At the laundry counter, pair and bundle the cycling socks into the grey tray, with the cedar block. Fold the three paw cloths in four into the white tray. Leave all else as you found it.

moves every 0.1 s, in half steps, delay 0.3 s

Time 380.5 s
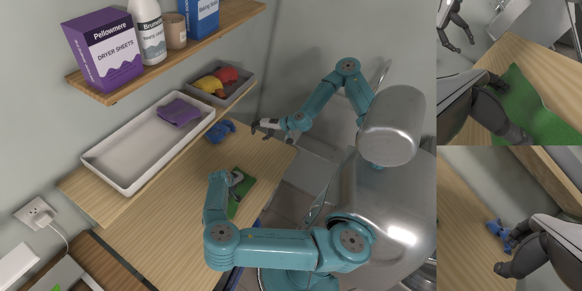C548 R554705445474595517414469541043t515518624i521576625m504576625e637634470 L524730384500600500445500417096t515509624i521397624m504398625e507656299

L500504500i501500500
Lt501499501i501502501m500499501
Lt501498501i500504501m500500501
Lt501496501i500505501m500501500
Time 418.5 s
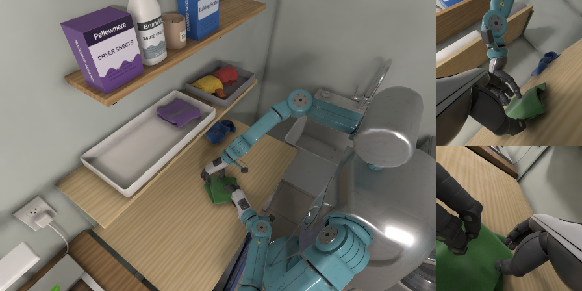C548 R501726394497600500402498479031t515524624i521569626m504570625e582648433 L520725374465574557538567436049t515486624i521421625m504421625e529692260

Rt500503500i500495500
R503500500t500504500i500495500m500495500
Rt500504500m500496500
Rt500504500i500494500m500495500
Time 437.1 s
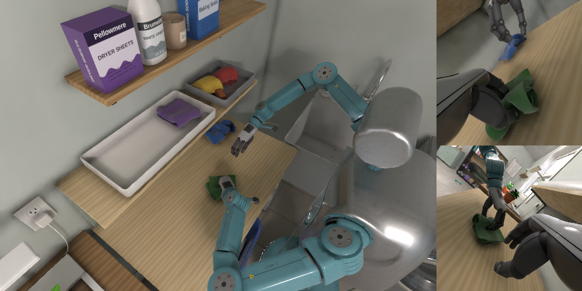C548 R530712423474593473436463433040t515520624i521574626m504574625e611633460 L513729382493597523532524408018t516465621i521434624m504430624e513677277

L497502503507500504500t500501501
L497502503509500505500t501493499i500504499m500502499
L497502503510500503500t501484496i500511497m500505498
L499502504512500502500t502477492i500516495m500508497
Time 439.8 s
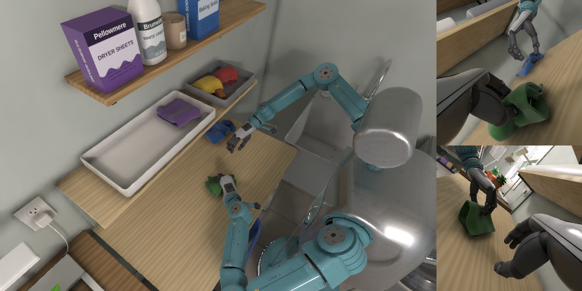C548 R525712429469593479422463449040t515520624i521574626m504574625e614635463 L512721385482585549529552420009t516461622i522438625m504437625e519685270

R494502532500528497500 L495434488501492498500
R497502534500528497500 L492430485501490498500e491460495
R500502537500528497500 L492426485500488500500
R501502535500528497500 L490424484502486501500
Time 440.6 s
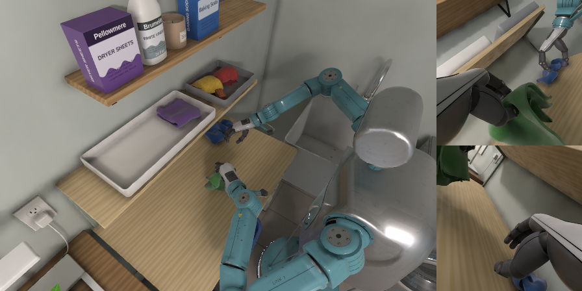C548 R523714444467594492407466487040t515520624i521574626m504574625e623645469 L509693379475584547540554426009t515461622i522438625m504437625e516673266

R509500529501520496500 L486422483503486503500i498516494e493462502
R511502528500520497500 L486422483503484503500e492462506
R512502529498520496500 L485424484503484503500e492466509
R514502530500520494500 L483426486503484503500
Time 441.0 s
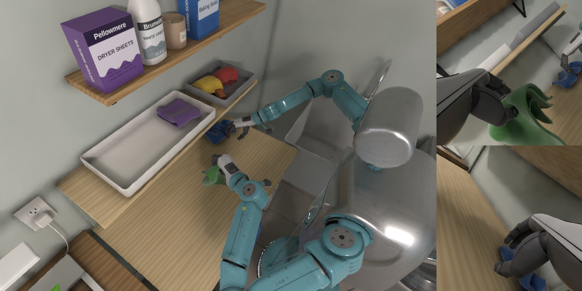C548 R525714451469595497405469502040t515520624i521574626m504574625e627648470 L506677375469583546547555431009t514461622i522438625m504437625e515666266

R514500530501522496500 L479424485505484504500
R518502531501522496500 L475426486505484504500
R522502532500522494500 L472428489503484505500i499516494
R526502535499524492500 L467430493505484507500
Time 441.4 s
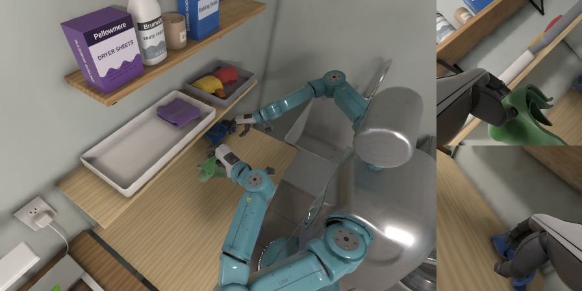C548 R528715457472596501405472517040t515520624i521574626m504574625e629649471 L502660372462582543554558438008t513461622i521438625m504437625e513658268

R529500537499526492500 L461434493506484505500
R531500537501526493500 L457436495506484505500e496470520
R530500536501524493500 L455440501505484507500
R527500533500522494500 L452448507505486507500
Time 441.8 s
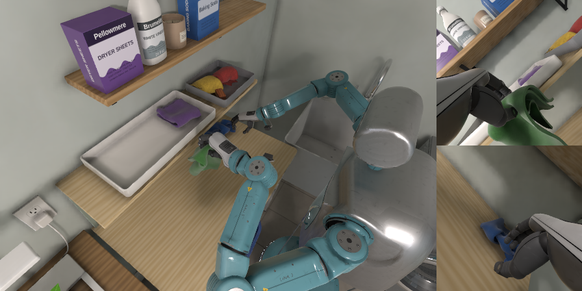C548 R533715465477597505409477534040t515520624i521574626m504574625e633650472 L495644369454579541558561447008t513461622i521439625m504436625e511653272

R522502527500518494500 L447458513503488505500m501509496
R517502520501514496500 L442468519503490505500
R514500514501510496500 L440478525
R508500509500506497500 L436488532503496503500
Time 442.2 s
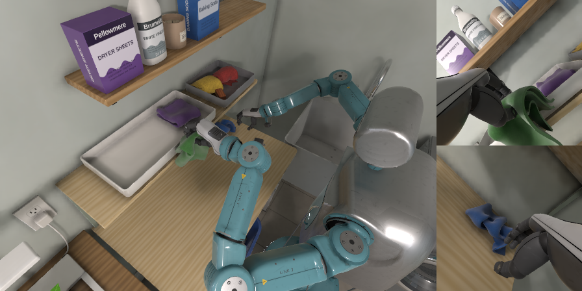C548 R539715472483598508415481549040t515520624i521574626m504574625e636649473 L485632370447576538561565455008t512461622i521439625m504436625e510648277

L435496536
L438502536
L443504533e496498526
L453502528e498496524
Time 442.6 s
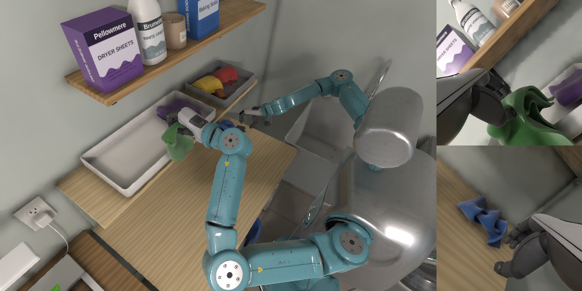C548 R542715475486599509418483555040t515520624i521574626m504574625e637649473 L471628376445575537562567459008t512461622i521439625m505436625e508647284

L463500521
L474502515
L484502510
hold
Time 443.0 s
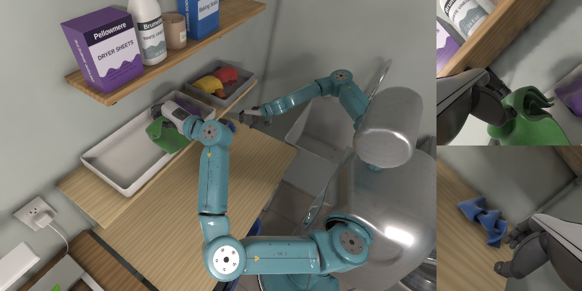C548 R542715475486599509418483555040t515520624i521574626m504574625e637649473 L460628383444574537562567459008t512461622i521439625m505436625e507646291

L499500502
hold
hold
hold
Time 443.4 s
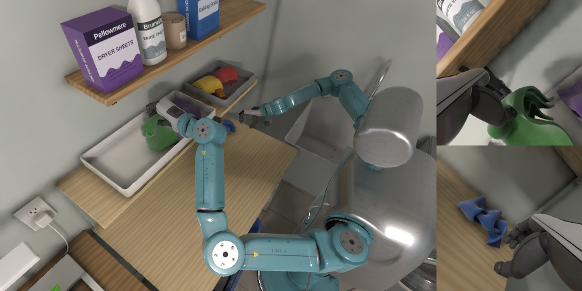C548 R542715475486599509418483555040t515520624i521574626m504574625e637649473 L457629384444574537562567459008t512461622i521439625m505436625e507647294

hold
hold
hold
hold
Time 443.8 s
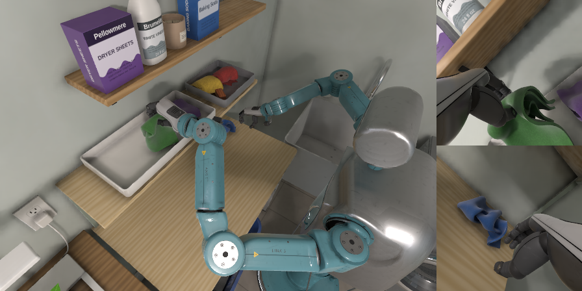C548 R542715475486599509418483555040t515520624i521574626m504574625e637649473 L457629384444574537562567459008t512461622i521439625m505436625e507647294

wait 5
L500498503500500503500
L498496506502500504500
L495492512505500507500
L494490516506500508500
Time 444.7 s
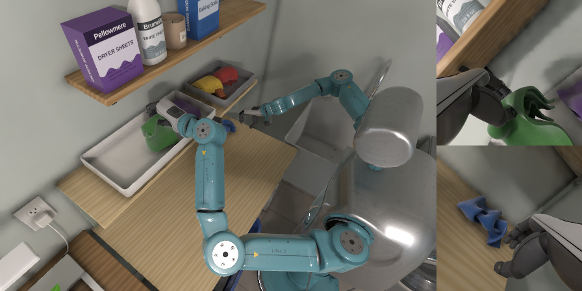C548 R542715475486599509418483555040t515520624i521574626m504574625e637649473 L457629384444574537562567459008t512461622i521439625m505436625e507647294

L494488519508500512500t506481493
L492486522508500515500
L488486521508500512500i499516494
L485490521507500511500
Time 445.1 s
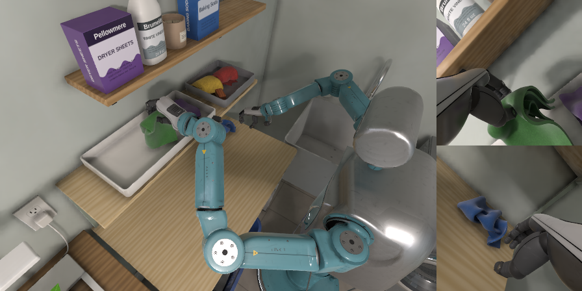C548 R542715475486599509418483555040t515520624i521574626m504574625e637649473 L456627387441571539559571461008t512461622i521439625m505436625e507647295

L479494522506500508500i499517494
L476498522503500505500m500510496
L475498520502500504500
L473498519m500511496
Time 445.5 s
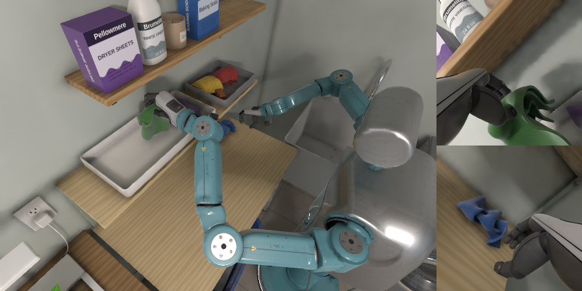C548 R542715475486599509418483555040t515520624i521574626m504574625e637649473 L453624391435563543552578465008t512460622i521438625m505436626e507649299

L472500521503500503500t506481492
L472500521503500503500
L474500518i499518493
L480500514
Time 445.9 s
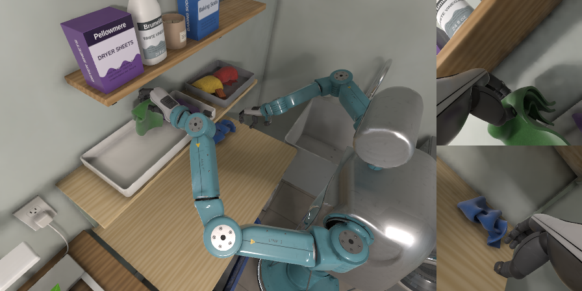C548 R542715475486599509418483555040t515520624i521574626m504574625e637649473 L447624396434561544550579466008t512460622i521439626m505435626e507649304

L487500510500500503500
L491500508
L495500503502500501500
hold
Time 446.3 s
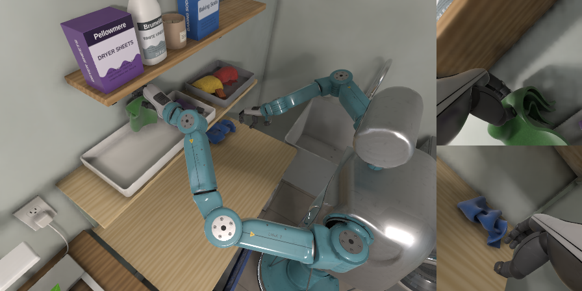C548 R542715475486599509418483555040t515520624i521574626m504574625e637649473 L442624400433560544550580467008t512460622i522439626m505436626e508648309

hold
hold
hold
hold
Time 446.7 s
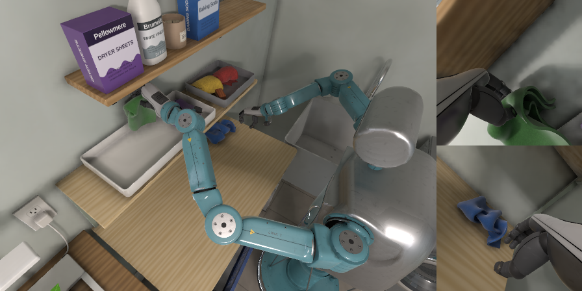C548 R542715475486599509418483555040t515520624i521574626m504574625e637649473 L441624401433559545549581467008t512460622i522439626m505436626e508648310

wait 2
L500504497
L500510497e499502489
L501514496501500498500
L504514495500500497500
L507518495
L506518492497500497500
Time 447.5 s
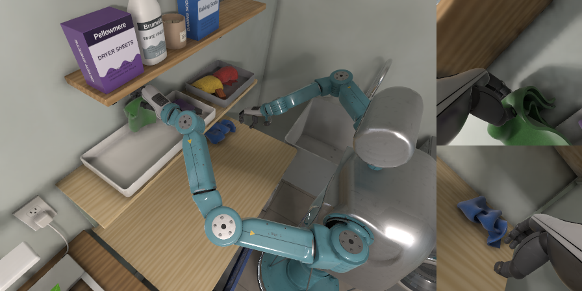C548 R542715475486599509418483555040t515520624i521574626m504574625e637649473 L441625401433559545549581467008t512460622i522439626m505436626e508649309

L506516490498500496500
L508516488498500496500
L509516489497500497500
L509514489495500496500
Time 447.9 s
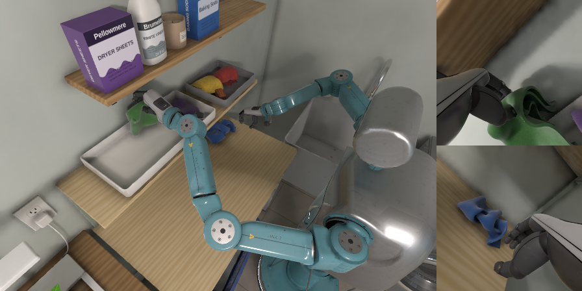C548 R542715475486599509418483555040t515520624i521574626m504574625e637649473 L442629399434561544551579466008t512460622i522439626m505436626e507650307

L511514491497500495500
L512514489498500496500
L510514488498500496500
L508514488497500495500
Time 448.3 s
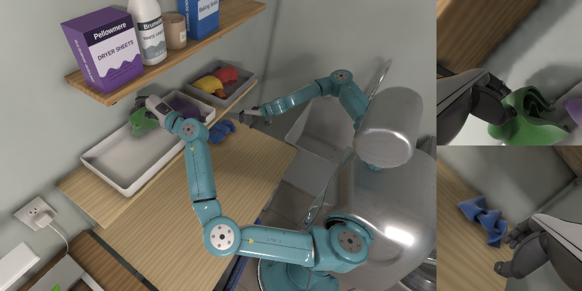C548 R542715475486599509418483555040t515520624i521574626m504574625e637649473 L444632397436564542553577464008t512460622i522439625m505436626e507651304

L509516489497500495500
L512514489497500495500
L510514488497500495500
L509514489495500493500
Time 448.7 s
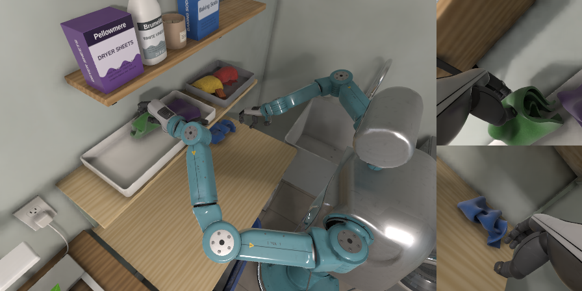C548 R542715475486599509418483555040t515520624i521574626m504574625e637649473 L446635394438567541556574463008t512460622i522439625m505436626e507652301

L509514489495500493500
L512512489495500493500
L510512488495500493500t506479491
L510512488495500493500
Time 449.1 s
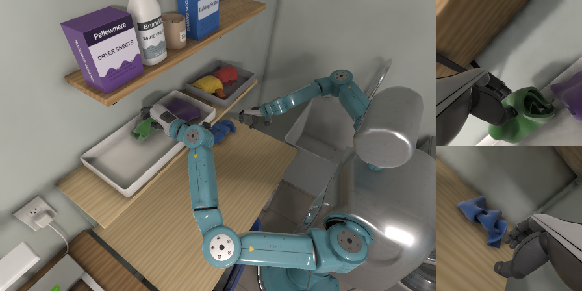C548 R542715475486599509418483555040t515520624i521574626m504574625e637649473 L448639392441571539559570461008t512461622i522439625m505436626e507653299

L509514489495500493500
L509514489495500493500
L512512489495500493500
L509512489495500493500e501494490
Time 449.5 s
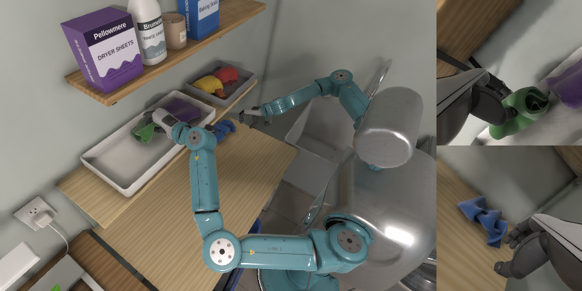C548 R542715475486599509418483555040t515520624i521574626m504574625e637649473 L451642389445575537562566458008t512461623i522440625m505437626e507653296

L508510491497500495500e501494490
L505506494498500496500m500510496e501496493
L503504497
L501502498
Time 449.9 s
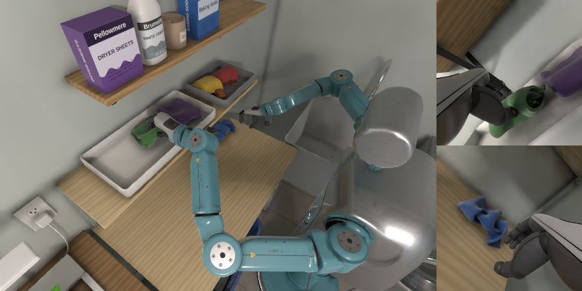C548 R542715475486599509418483555040t515520624i521574626m504574625e637649473 L453645387449579534565562456008t512461623i522440625m505437626e507653294

hold
hold
hold
L497500500497500495500t505483493i499513495m500507497
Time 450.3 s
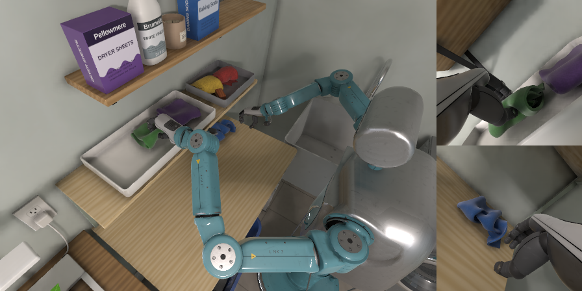C548 R542715475486599509418483555040t515520624i521574626m504574625e637649473 L454646386450580534566561456008t512461623i522440625m505437626e507653293

L497500500493500489500t503502499i499497499m499495499
L499500502490500487500t503523502i499480501m499481500
L499498502490498487500t503530501i500474500
L499498502493498489500t502530501i500476500m500482500
L499496502497500495500t500515499i500489499
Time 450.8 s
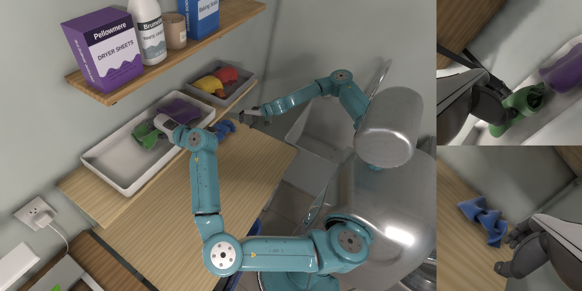C548 R542715475486599509418483555040t515520624i521574626m504574625e637649473 L454646386453582532568557454010t512463623i522439625m505436625e507651294

L502494501497500497500t500504500i500498500m500495500
L501494498m500499500
L500496500500500497500
L500496500500500497500
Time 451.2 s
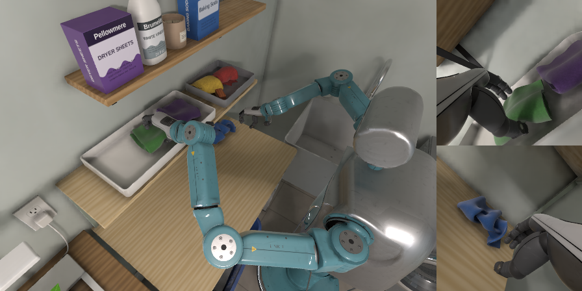C548 R542715475486599509418483555040t515520624i521574626m504574625e637649473 L453645386459587527573549452066t515494624i521412625m504414625e507649298

L500494500
L500494500498500499500
L500494500
L500494500498500499500
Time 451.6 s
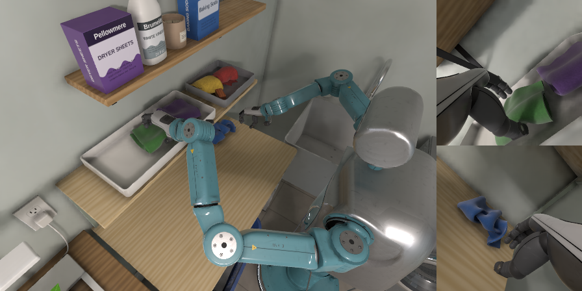C548 R542715475486599509418483555040t515520624i521574626m504574625e637649473 L454645386461588526574547452066t515494624i521413626m504413626e507648298

L501492498
L505490497
L508486496
L510480495503500503500
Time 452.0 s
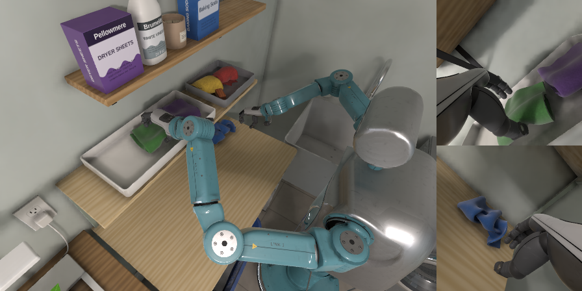C548 R542715475486599509418483555040t515520624i521574626m504574625e637649473 L454643386461589525574546451065t515493624i521413626m504413626e507646299

L511478493
L511476491502500504500
L513476490503500505500
L515476489503500505500
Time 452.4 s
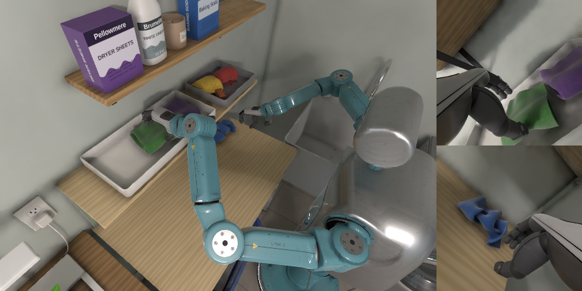C548 R542715475486599509418483555040t515520624i521574626m504574625e637649473 L455640385461588526574547451065t515493624i521413626m504413626e507645299

L520474486505500507500
L524474484505500507500
L522478487503500505500
L515484489503500505500
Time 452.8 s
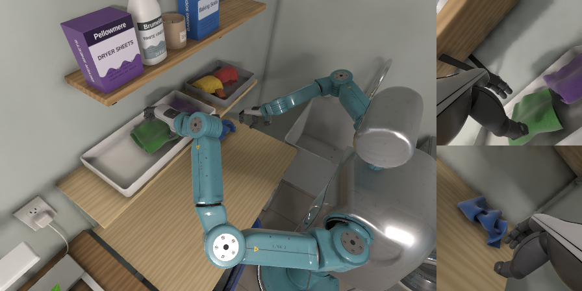C548 R542715475486599509418483555040t515520624i521574626m504574625e637649473 L458635383458586528572551452065t515493624i521413626m504413626e507644297

L510492495
hold
hold
hold
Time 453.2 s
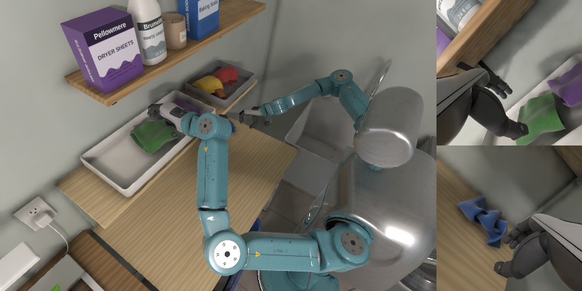C548 R542715475486599509418483555040t515520624i521574626m504574625e637649473 L462630380454583531569556454065t515493624i521413626m504413626e508644293

R499502504t500505500i500494500m500495500 L505500497t500495500i500505500m500506500
R496502507i500495499m500498499 L514500493t500489500i500511500m500511500e502494488
R494504513498496499500t500502500m500498500 L527502486500502500500t500494500i500507500m500507500
R492504519498494499500t500502500i500497500m500499500 L541502480500504500500t500493499m500502499
R489506525498494499500t501508498i500494499m500496499 L552504476501504498500t500500499i500502500m500502500
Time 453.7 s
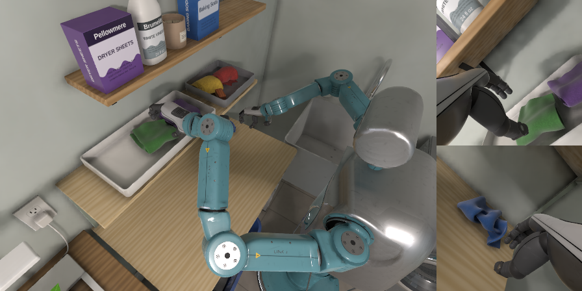C548 R542715475486599509418483555038t515521624i521573626m504573626e637649473 L463630380453583531569556454063t515493624i521414626m504414626e508644293

R487506528500492497500t500501500i500500501m500499500 L559504474500504497500t500497500i500504500m500504500
R485506530500492497500t500507499i500497499m500497499 L559508474500506497500t500495500i500505499m500502500
R485508527498492499500t499497501i500503501m500500501 L556512477501506496500t501484498i500511498m500505499
R485510521498494499500i500502500 L550522482501506490500t500499500i500501500m500501500
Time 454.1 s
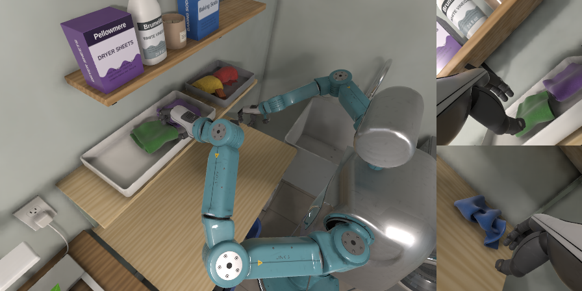C548 R540716479486599508416484552028t515526624i521567625m504570625e636649473 L471630376454583532568556453047t515484624i521422626m504421625e508644287

R483512517498494499500t500496501 L544532488503506484500i500497501e505506475
R482512511500494500500 L541542492505506478500
R484512510500496500500 L537550497507506477500
R482512509500496500500 L534554500506506474500
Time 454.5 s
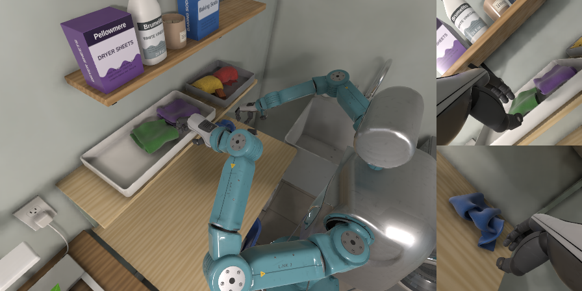C548 R537718485488599506413486547026t515527624i521568625m504568625e633649472 L484633371458584535568554451031t516474623i521430624m504426625e509645281

R481514507501496498500 L534556500508506472500
R484516507501496498500 L533554502508506472500
R485514505500496500500 L530554502508506472500
R488512505 L529554503509504474500
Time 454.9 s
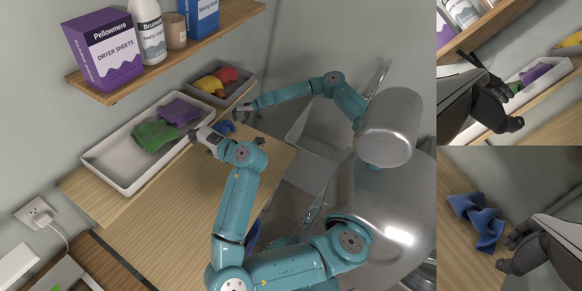C548 R533721487488599505411487544029t515525625i521569625m504569626e629650471 L493644370474588540574545450041t515481624i521425626m504425625e510649276

R490512502498498499500 L525552505509504474500
R494512500 L520548507512504473500
R497510500 L519546508512504473500
R498508499 L516546509512502473500e511518478
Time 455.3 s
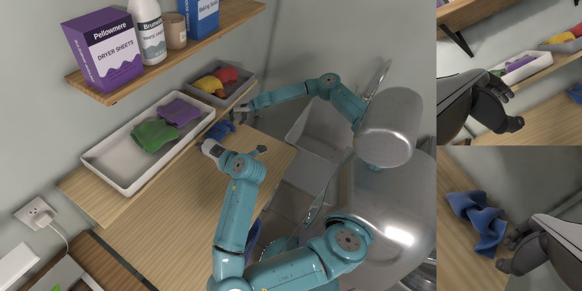C548 R530724488488599505410487541029t515525625i521569625m504569626e625652470 L500655371494588546580532450041t515481624i521425626m504425625e511655272

R498508499 L515546510512502473500
R498508499 L515546510514504475500
R498508499 L517546511514504475500
R500506497 L517544511515504473500
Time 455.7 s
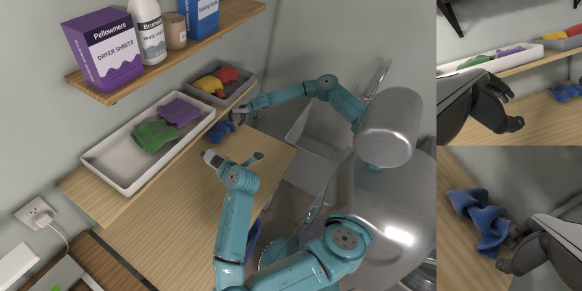C548 R529726488489599505410488541029t515525625i521569625m504569626e623653469 L505665373512583554584520450041t515481624i521425626m504425625e513660267

R498506496 L515544510516504475500
R498506493 L515544510517504477500
R496504492 L515542510517506480500
R496504492 L512536510516506482500
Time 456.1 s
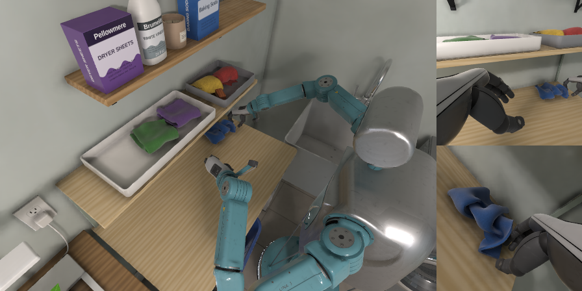C548 R529728488489599505410488541029t515525625i521569625m504569626e622654469 L509675376529573561586509449041t515481624i521425626m504425625e516666264

R496502492 L511530509514506483500
R497502495 L508522506510504488500
R498502496 L505514504506502492500
L503506503
